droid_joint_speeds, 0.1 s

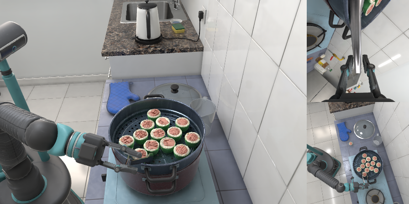R joints -3 16 58 44 42 2, 763 144 361, 82 51 -27, -20 68 70, 26. Torso joints 154. Camera 1073 -108 852, -54 58 -61, 75 67 -3

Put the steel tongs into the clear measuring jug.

[0.00, 0.00, 0.00, 0.00, 0.00, 0.00, 0.99, 0.000]
